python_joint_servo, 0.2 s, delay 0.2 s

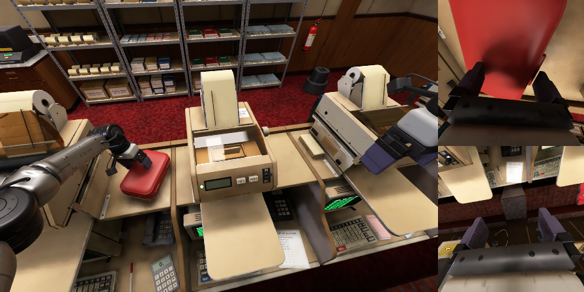R joints 156 72 -126 120 -61 105 -134, 351 -380 404, 0 0 -100, 0 -100 0, 94. L joints 89 23 -115 44 -55 74 -9, 684 247 84, -10 -25 -96, 35 89 -27, 92. Torso joints 552. Base. Camera 237 -15 649, 65 -13 -75, -19 -98 0
right.servo_j([2.716, 1.259, -2.201, 2.094, -1.063, 1.830, -2.347])
right.gripper.move(0.094)
left.servo_j([1.555, 0.407, -2.011, 0.763, -0.960, 1.288, -0.154])
left.gripper.move(0.092)
torso.move(0.552)
base.move(0.000, 0.000, 0.000)

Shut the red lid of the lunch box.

left.servo_j([1.657, 0.421, -2.077, 0.931, -1.055, 1.242, 0.004])
